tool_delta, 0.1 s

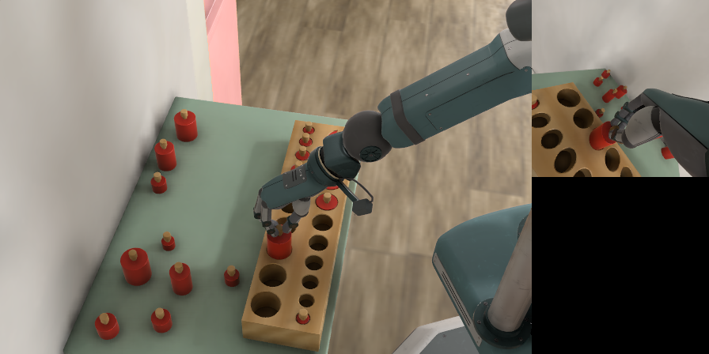R 9 939 720, -8 100 3, -100 -8 -4, 5, tips 15 37 124, 23 56 125, 7 57 126. Base. Camera 1062, -1 75 66, 100 2 0

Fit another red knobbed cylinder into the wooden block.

R501499519500500500495t501513495i499495498m499493497 B500500500
